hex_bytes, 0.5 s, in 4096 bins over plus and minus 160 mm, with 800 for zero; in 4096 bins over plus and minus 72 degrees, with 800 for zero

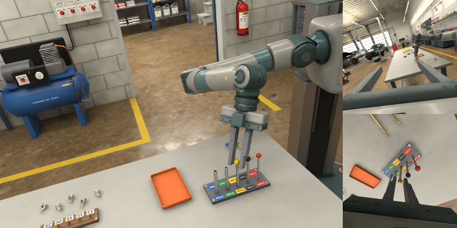R 119 549 617, -22 93 -28, 78 0 -63, 25. L 771 374 591, -96 7 -27, -26 15 95, 128. Camera 664, -7 50 87, 99 15 0

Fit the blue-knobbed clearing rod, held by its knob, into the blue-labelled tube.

7B47E568D7FC8047F2CE7800800800800800800000
